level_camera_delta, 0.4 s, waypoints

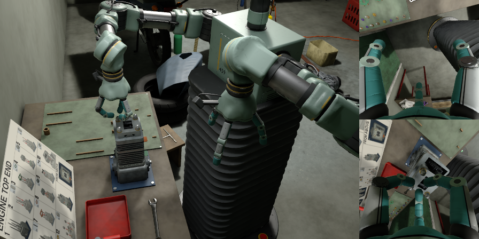R -179 710 877, 0 100 0, 95 0 31, 21, tips 0 -18 132, 16 10 132, -16 9 132. L 146 585 639, 0 100 0, -51 0 86, 142, tips 0 82 147, 71 -41 147, -71 -41 147. Base. Camera 971, 2 63 77, 100 -3 0

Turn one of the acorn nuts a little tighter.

R506502473500396500501t500500500i500500500m500500500 L500500500 B500500500
